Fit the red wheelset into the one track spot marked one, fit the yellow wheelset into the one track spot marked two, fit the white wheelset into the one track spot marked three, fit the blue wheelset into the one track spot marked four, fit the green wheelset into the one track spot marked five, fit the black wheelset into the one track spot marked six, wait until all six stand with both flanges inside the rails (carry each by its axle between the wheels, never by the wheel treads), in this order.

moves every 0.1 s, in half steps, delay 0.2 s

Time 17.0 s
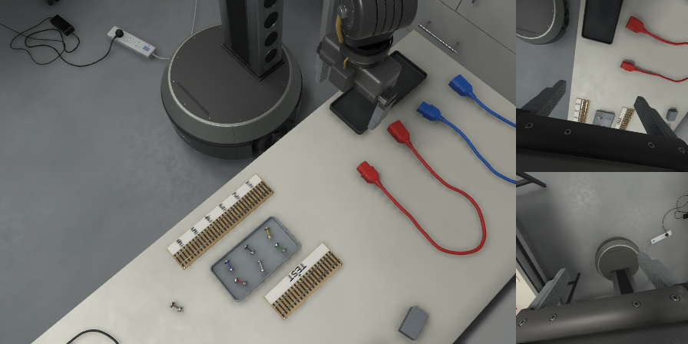C567 R383634399500600500433500574110e376552465 L530655346500600500567500426110e478553363

hold
L500498498500502498500
L498492486501512492500e483500504
L493482467500528484500e458498510
L480470441502546472500e430498520
L466458414502560460500e405504528
L441446392503572452500e383510537
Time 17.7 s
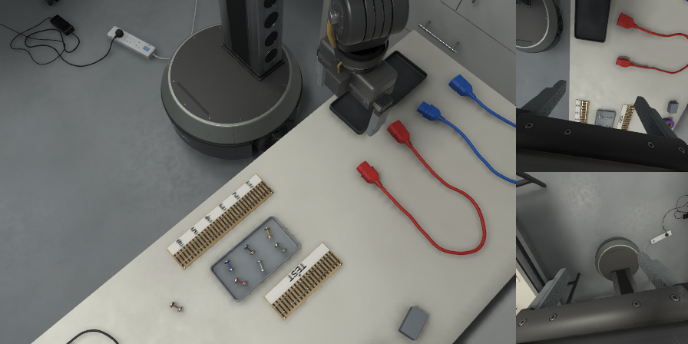C567 R384634399500600500433500574110e376552465 L529653341507600500557496418110e474553364

L413440380504578446500e372518548
L381438377504580444500e368528557
L353444385502580444500e371536566
L338452405501572450500e385540568
L341466430500562458500e402540564
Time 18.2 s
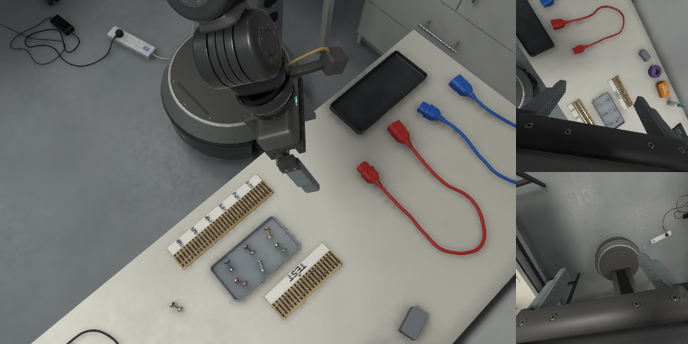C567 R383634399500600500433500574110e376552465 L509639313546588486491489401110e446556374

L357478453499550465500e423534555
L395488472500534476500e447526541
L440494485500520486500e472516524
L479498495
hold
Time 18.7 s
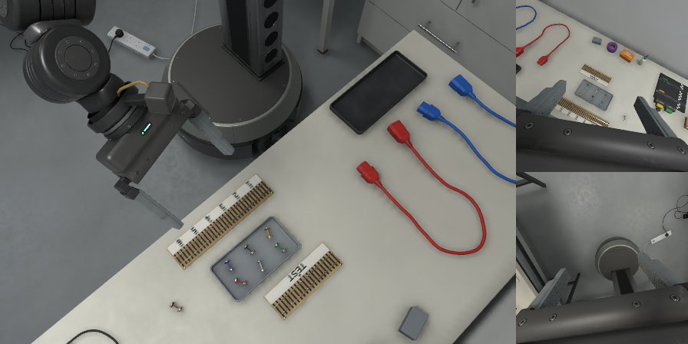C567 R383634399500600500433500574110e376552465 L474633299560571463447500415110e423565388

hold
hold
hold
R500504502 L500504500
R500512500e500512500 L500514500e500512500
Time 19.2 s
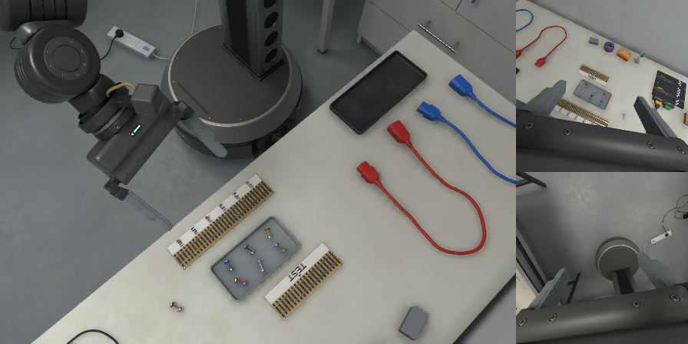C567 R383634399500600500433500574110e376552465 L473633298560571462446500416110e422566390

R500524500e500526500 L500526500e500526502
R500536500e502538500 L500536500e500538502
R500546500e498544500 L500544500e498544500
R500556500e494548497 L500556500e496550497
R500550500e496546497 L500550502e498546500
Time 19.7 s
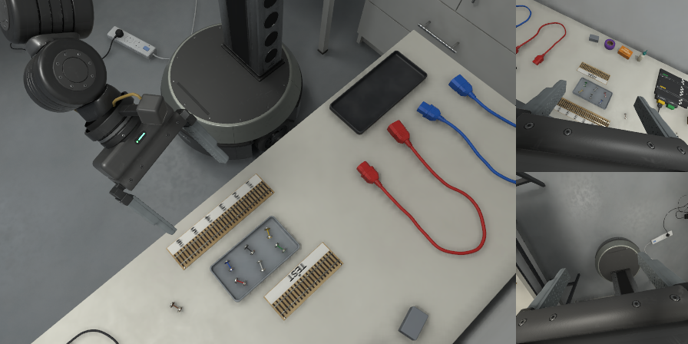C567 R383640399500600500433500574110e376557465 L473638298560571462446500416110e422570389

R500546500e498544500 L500546500e500544500
R500540502e502542502 L500540500e500542502
R502542502e502544502 L500542500e500544500
R500542502e500544502 L500542500e500544502
R500546500e500546500 L500546500e500544502
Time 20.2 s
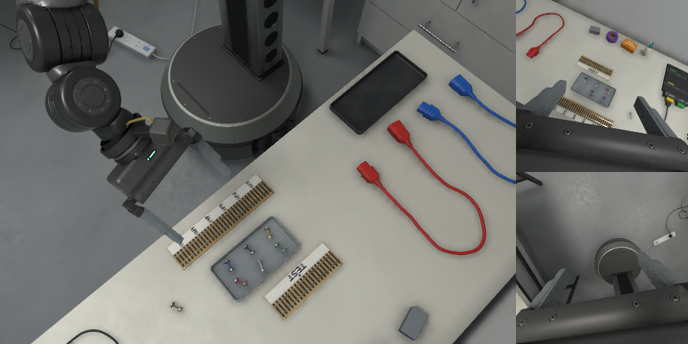C567 R383652399500600500433500574110e376568464 L473651298560571462446500416110e422582389

R500546500e500546500 L500546500e500546500
R500546500e500546500 L500546502e500546500
R500544500e500544500 L500544502e500544502
R500544502e500544500 L500544502e500544500
R500542502e500542500 L500542500e500542500
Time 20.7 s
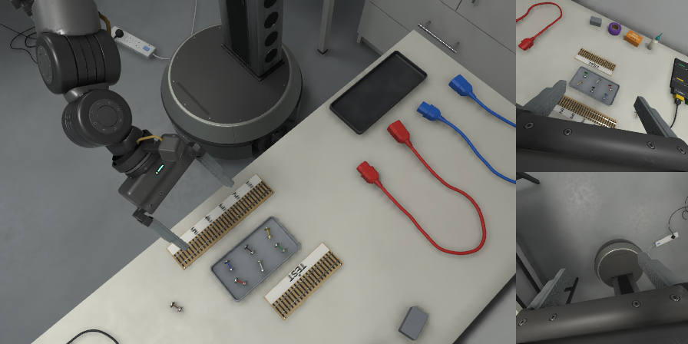C567 R383665399500600500433500574110e376582464 L473664298560571462446500416110e422596389

R500542500e500542500 L500542500e500544500
R500542500e500542500 L500542500e500542500
R500542500e500542500 L500540500e500542500
R500540500e500542500 L500540500e500542500
R500536500e502540502 L500536500e502540502
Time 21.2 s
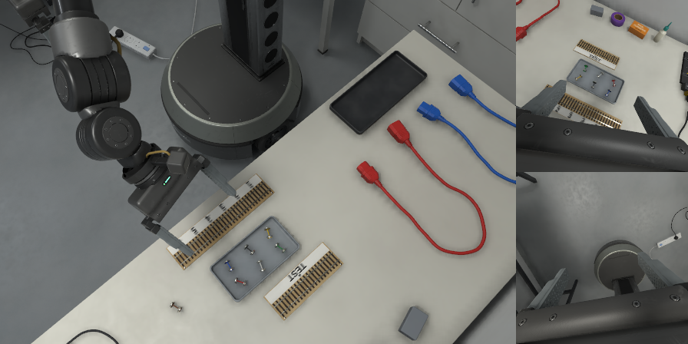C567 R383675399500600500433500574110e376591464 L473673298560571462446500416110e422604389

R502528500e506536503 L500528500e503534505
R500514500 L500514500e501520504
hold
hold
hold
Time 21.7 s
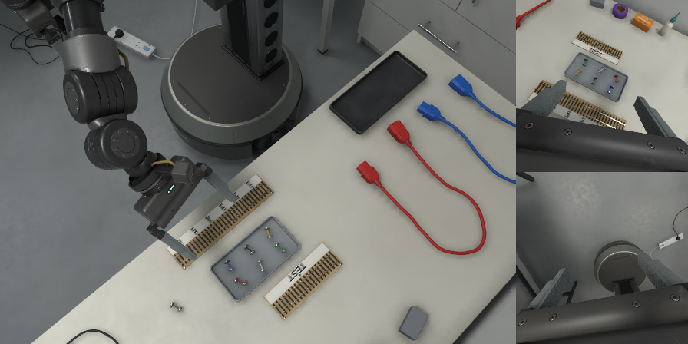C567 R383681399500600500433500575110e377600465 L473680298560571462446500416110e422613390

hold
hold
L505506491500496500460
L513514480500492500460
L524528459500486500460
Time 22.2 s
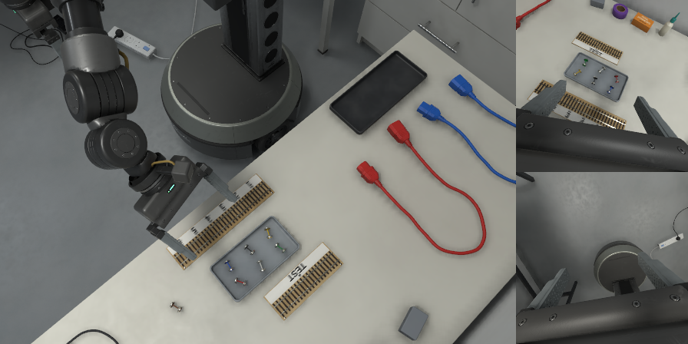C567 R383681399500600500433500574110e376600465 L473680298560571462446500416110e422613389

L535540442500480500460
L540548433500476500460
L540554433498476500460
L535552444498480500473
R500500502 L527548457498486502500
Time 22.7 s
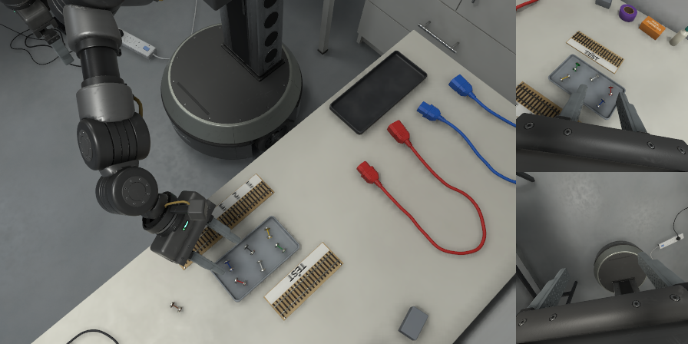C567 R383681399500600500433500574110e376600465 L481689286565571472460501408042e429621375

L514536476500492502500
L505526491
L500512498
hold
hold
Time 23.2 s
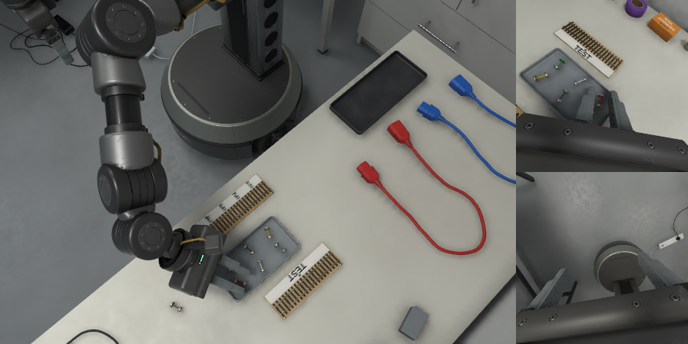C567 R383681399500600500433500574110e376600465 L485699278567571478469500405022e438632362

hold
L500506500500498500487
L500512500
L500514500500498500500
L500508500
hold
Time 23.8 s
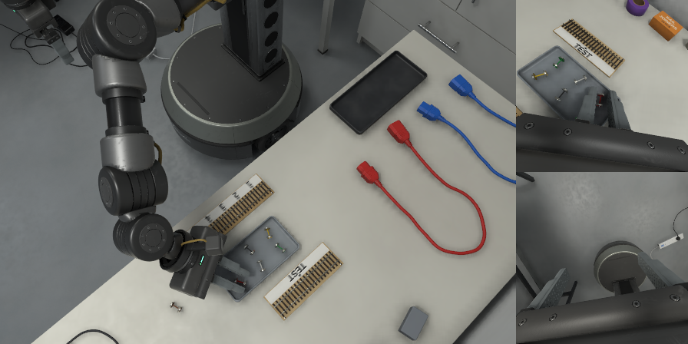C567 R383681399500600500433500574110e376600465 L485700278567571479470500405011e438633362

L500500502
hold
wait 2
L500498500500500500497
hold
hold
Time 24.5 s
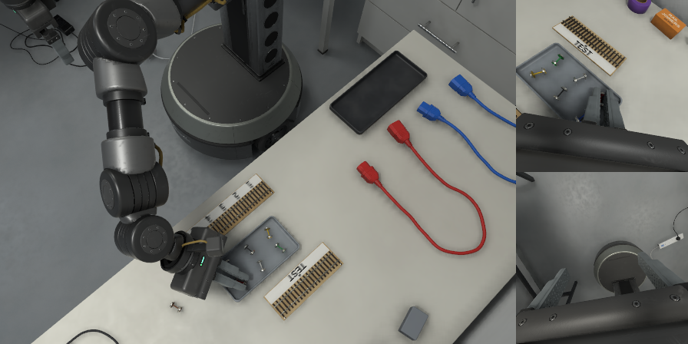C567 R383681399500600500433500574110e376600465 L485701278567571479470500405008e438634362

hold
hold
hold
L500488502
L501474506
L504462525500508500500
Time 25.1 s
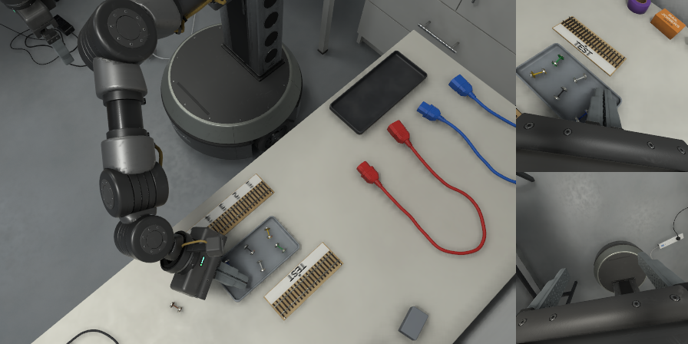C567 R383681399500600500433500574110e376600465 L485701278567571479470500405002e438634362

L510462552500518500500
L513472579498528498500
L516486595498532498500
L517496604500536498500e449452583
L519500604502534500500
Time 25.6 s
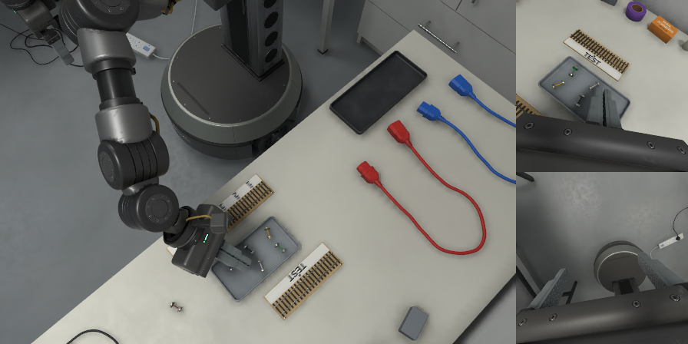C567 R383681399500600500433500574110e376600465 L487694287564571471459500409002e431624371

L519502602502534500500
L518504598500534500500
L514514583500528500500
L511524564500522500500
L507528535502512500500
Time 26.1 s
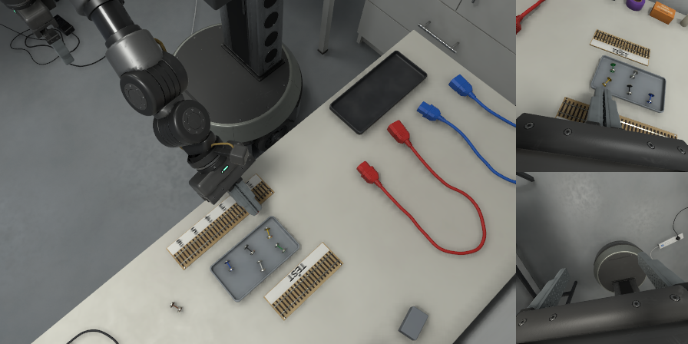C567 R383681399500600500433500574110e376600465 L491694312553570452433500425002e421614390

L504526515
L502516502
L500506500
hold
hold
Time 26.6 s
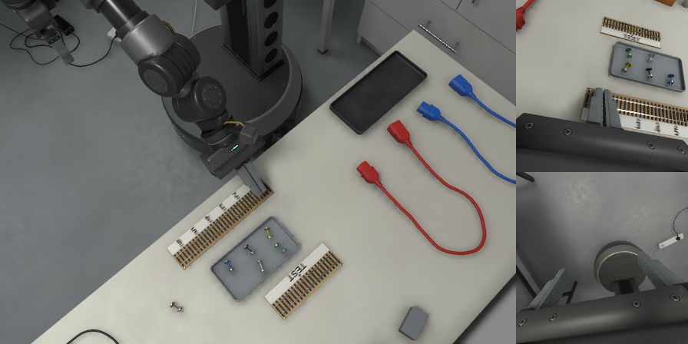C567 R383682399500600500433500574110e376599465 L493699321547571448426500433002e419615392

L500502500
L498506500
hold
L500502500
hold
hold
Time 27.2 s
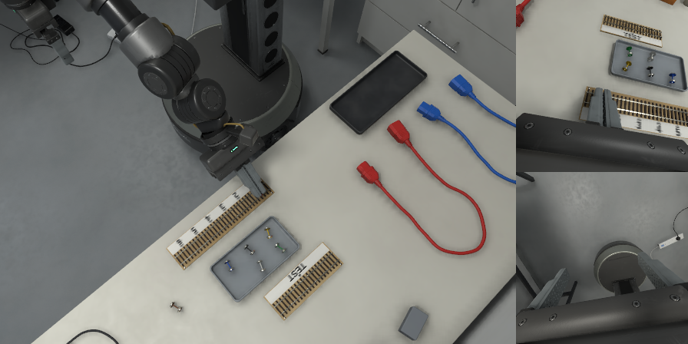C567 R383681399500600500433500574110e376599465 L492700321547571448426500433002e419616391

L500500502500500500506
hold
hold
L500500500
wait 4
L500488500e505488505
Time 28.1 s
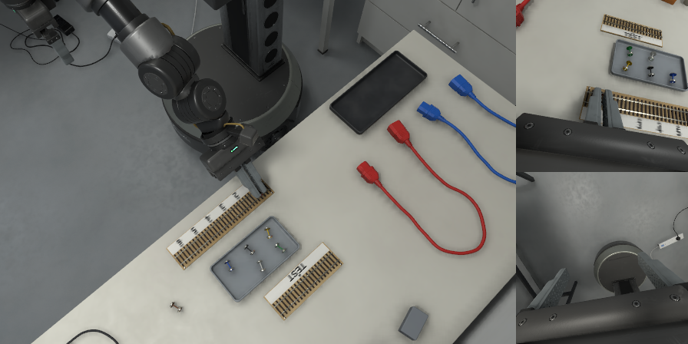C567 R383681399500600500433500574110e376599465 L493700321547571448426500433005e419616391

L501478496500502500517e511478508
L505470481500512500500e523470497
L509472465500522500500e535468479
L512482449500530500500e548468463
L513494441498534500500e558472452
L513500439498536500500
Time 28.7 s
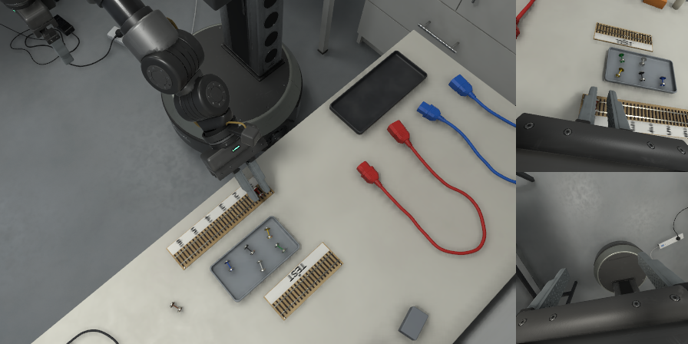C567 R383681399500600500433500574110e376600465 L493695317542571443420500441022e425609388

L512502443500536500500
L509506451500530500500
L508512463500524500500
L504518476500516500500
L502518488
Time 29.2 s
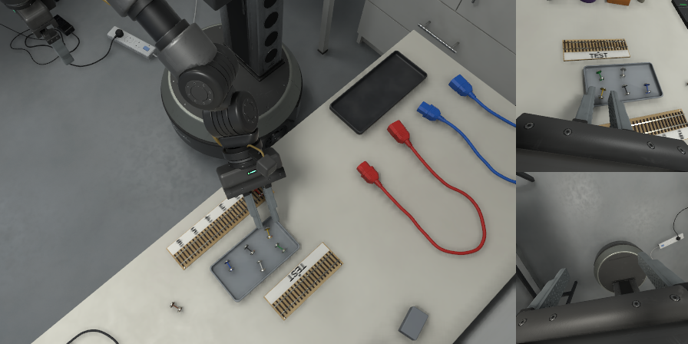C567 R383681399500600500433500574110e376600465 L497696303525571434406500466022e441606376

hold
L500504500
hold
hold
L500506502500500500487
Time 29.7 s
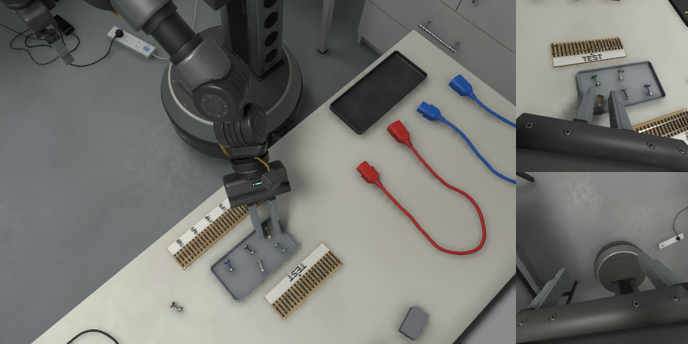C567 R383681399500600500433500574110e376600465 L497699300521571432404500470022e442607373

L500512502
L500512500
L500508500
hold
hold
hold
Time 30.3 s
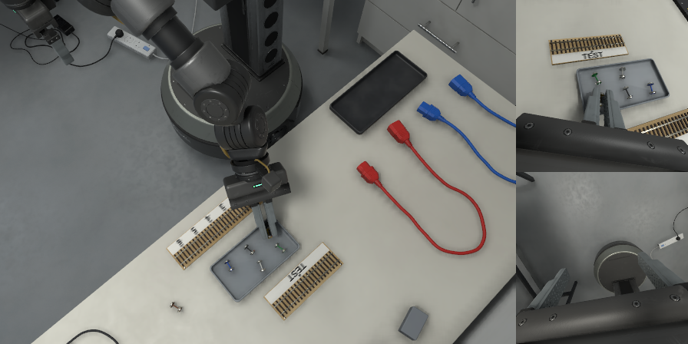C567 R383681399500600500433500574110e376600465 L497701300521571432404500470008e442609372

L500500500500500500497
hold
hold
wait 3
L500488500
L497474504500498500500
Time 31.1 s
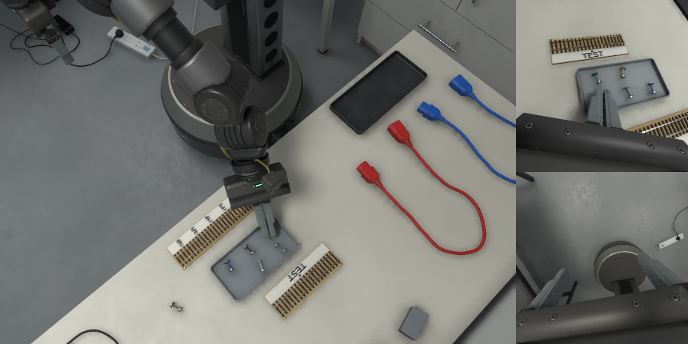C567 R383681399500600500433500574110e376600465 L497701300521571432404500470002e442609372

L490464513500488500500e481478534
L482464528500478500500
L472474536500470500500
L468488542500466500500
L467500544500464500500
